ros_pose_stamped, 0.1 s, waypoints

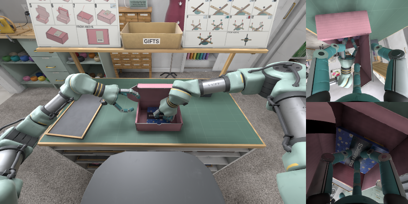R 484 -46 45, 25 24 -94, -96 19 -20, 26, tips 0 -23 146, 16 9 143, -20 11 146. L 506 102 134, 17 -80 -58, 90 37 -24, 68, tips 0 45 147, 35 -20 146, -35 -20 147. Base. Head 0 46. Camera 103 3 545, 69 0 -72, 0 -100 0
right_pose: {position: {x: 0.4845, y: -0.0465, z: 0.0448}, orientation: {x: -0.635, y: 0.752, z: 0.013, w: 0.177}}
right_gripper: {position: 0.0264}
right_thumb: {thumb_x: 0.0000, thumb_y: -0.0227, thumb_z: 0.1463}
right_index: {index_x: 0.0161, index_y: 0.0086, index_z: 0.1427}
right_middle: {middle_x: -0.0195, middle_y: 0.0114, middle_z: 0.1465}
left_pose: {position: {x: 0.5057, y: 0.1019, z: 0.1344}, orientation: {x: 0.447, y: 0.767, z: -0.340, w: 0.310}}
left_gripper: {position: 0.0683}
left_thumb: {thumb_x: 0.0000, thumb_y: 0.0454, thumb_z: 0.1469}
left_index: {index_x: 0.0352, index_y: -0.0202, index_z: 0.1464}
left_middle: {middle_x: -0.0350, middle_y: -0.0203, middle_z: 0.1465}
base: {forward: 0.0000, left: 0.0000, turn_left: 0.000}
head: {pan: 0.001, tilt: 0.803}

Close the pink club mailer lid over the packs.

right_pose: {position: {x: 0.4826, y: -0.0508, z: 0.0289}, orientation: {x: -0.634, y: 0.754, z: 0.016, w: 0.172}}
right_gripper: {position: 0.0581}
right_thumb: {thumb_x: 0.0000, thumb_y: -0.0228, thumb_z: 0.1463}
right_index: {index_x: 0.0568, index_y: 0.0305, index_z: 0.1498}
right_middle: {middle_x: -0.0194, middle_y: 0.0110, middle_z: 0.1464}
left_pose: {position: {x: 0.4939, y: 0.0850, z: 0.1342}, orientation: {x: 0.448, y: 0.766, z: -0.342, w: 0.308}}
left_gripper: {position: 0.0654}
left_thumb: {thumb_x: 0.0000, thumb_y: 0.0415, thumb_z: 0.1465}
left_index: {index_x: 0.0350, index_y: -0.0202, index_z: 0.1465}
left_middle: {middle_x: -0.0353, middle_y: -0.0204, middle_z: 0.1465}
base: {forward: -0.0005, left: -0.0001, turn_left: 0.000}
